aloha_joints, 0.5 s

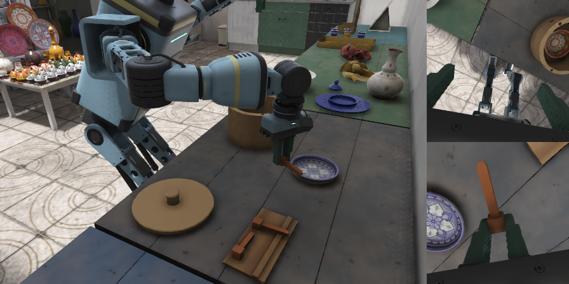R joints 116 56 -89 81 -91 90 -107, 570 -410 97, -1 -1 -100, -74 -67 1, 19. L joints 146 28 -76 91 -62 114 -107, 442 130 402, 0 0 -100, 0 -100 0, 110. Torso joints 388. Base. Camera 564 -1104 514, -21 85 -48, 97 23 -1
[2.554, 0.491, -1.328, 1.595, -1.083, 1.998, -1.874, 1.00, 2.029, 0.971, -1.556, 1.407, -1.597, 1.563, -1.875, 0.17, 0.388, 0.000, 0.000, 0.000]

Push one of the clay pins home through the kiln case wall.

[2.561, 0.489, -1.324, 1.589, -1.080, 2.003, -1.874, 1.00, 2.092, 0.740, -1.573, 1.409, -1.565, 1.594, -1.317, 0.00, 0.385, 0.000, 0.000, 0.000]
